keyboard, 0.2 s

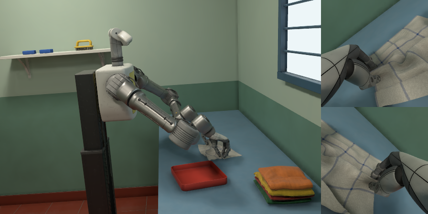R 288 663 1642, 2 100 1, 98 -2 21, 0, tips 18 45 132, 25 60 135, 6 62 135, -11 59 132. L 249 665 1850, 1 100 1, -99 1 -16, 0, tips 18 -45 133, 24 -60 135, 6 -62 135, -11 -58 132. Base. Camera 1482, -2 22 98, 100 7 0

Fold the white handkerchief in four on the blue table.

R> r2 thumb 0 3 -1 index -1 -1 -1 middle 0 -2 -1 L> r2 x1 thumb 0 -2 -1 index -1 1 0 middle 0 1 -1
